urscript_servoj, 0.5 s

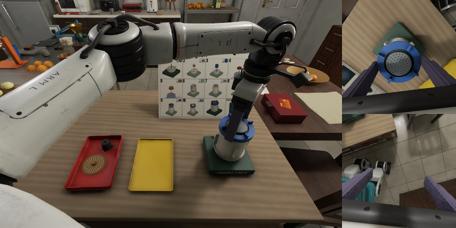R joints 7 137 24 105 -35 101 -152, 301 -322 404, 0 0 -100, 0 -100 0, 128. L joints 100 5 -96 60 -79 91 -47, 545 12 161, 0 0 -100, -98 21 0, 104. Torso joints 372. Base. Head 27 41. Camera 145 38 509, 67 34 -65, 45 -89 0
servoj([0.1308, 2.3880, 0.4129, 1.8296, -0.6186, 1.7652, -2.6557]) # right
rq_move(0) # right
servoj([1.7511, 0.0809, -1.6685, 1.0445, -1.3743, 1.5886, -0.8246]) # left
rq_move(49) # left
set_torso([0.372])
set_base([0.000, 0.000, 0.0000])
set_head([0.4700, 0.7143])

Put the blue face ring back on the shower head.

servoj([0.1294, 2.3888, 0.4132, 1.8285, -0.6185, 1.7651, -2.6562]) # right
servoj([1.7192, 0.0825, -1.6175, 1.0428, -1.4243, 1.6146, -1.9238]) # left
rq_move(68) # left
